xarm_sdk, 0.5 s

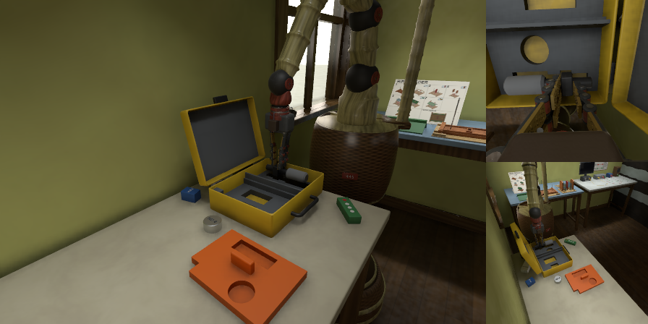R 395 -261 89, 0 0 -100, -33 -94 0, 21. Base. Camera 1261 -68 454, -86 -33 -38, -35 94 -2
arm.set_servo_cartesian([395.2, -261.0, 89.2, 179.8, 0.2, -19.2])
arm.set_gripper_position(137)
base.move(0.0, 0.0, 0.0)

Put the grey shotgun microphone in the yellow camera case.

arm.set_servo_cartesian([394.2, -261.4, 86.2, 179.9, 0.0, -19.1])
arm.set_gripper_position(81)
